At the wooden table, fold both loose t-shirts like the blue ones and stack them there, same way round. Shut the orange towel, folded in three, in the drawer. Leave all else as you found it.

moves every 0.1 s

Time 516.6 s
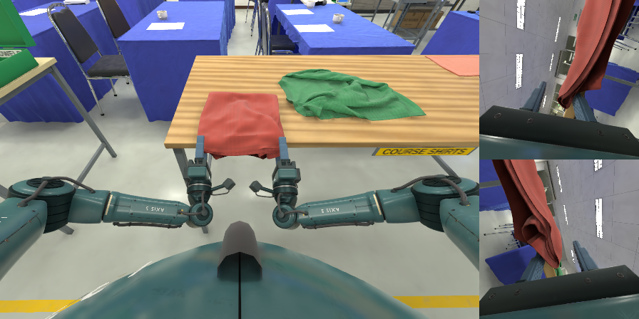C548 R529600363500469595500405469054e592576296 L472600361499469595500595531050e410578296 E500548

hold
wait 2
R500499500499500500500 L500500500499500500500
R500498501497500500500 L500499501498500500500e498495503
R500496502496500500500 L500497502496500500500
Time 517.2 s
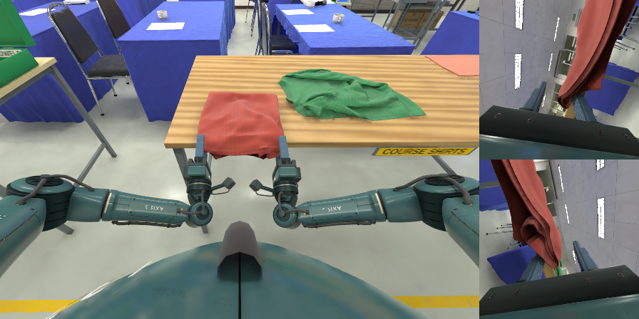C548 R529599363499472596500404472054e592575296 L472599362499471596500596529050e410577296 E500548

R500496502496500500497 L500497502495500500497
R500496502496500500500 L500497501495500500500
R500496503495500499500 L500497501496500500500
R499495502495500500500 L499497501496500500500
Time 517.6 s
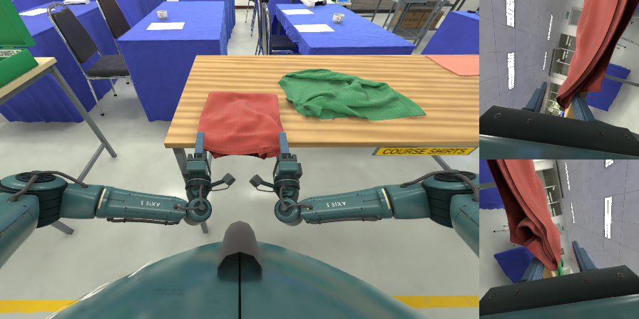C548 R529597364499478598500402478051e594573296 L472598362499478597500597522047e408574297 E500548

R500496502495500500500 L499497501495501500500
R500496502495500500500 L500497501495501500500
R500496502496500500495 L501497502495500500496
R500497503495500500500 L500498503495500500500
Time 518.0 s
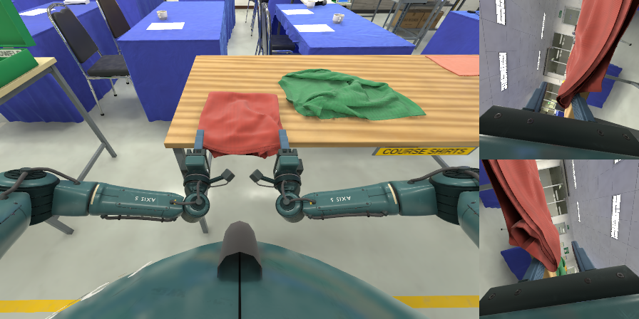C548 R529595364499484599500401484049e596571296 L472597363499484599500599516046e406572297 E500548

R500499505494500500494 L500499504494500500494
R499499506494500500500 L500500504494500500500
R500500506494500500500 L500500504495500500500
R500501506495500500500 L500500505495500500500
